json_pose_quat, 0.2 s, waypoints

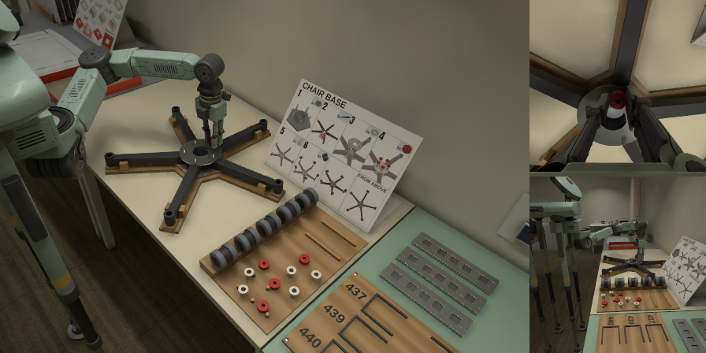R 665 -59 83, 0 0 -100, 18 -98 0, 26. Base. Camera 40 -884 828, 55 51 -66, 71 -70 6
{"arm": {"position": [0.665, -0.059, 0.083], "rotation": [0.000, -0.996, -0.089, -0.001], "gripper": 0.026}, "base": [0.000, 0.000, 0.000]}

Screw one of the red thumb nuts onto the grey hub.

{"arm": {"position": [0.665, -0.059, 0.082], "rotation": [0.000, -0.929, 0.370, -0.001], "gripper": 0.017}}
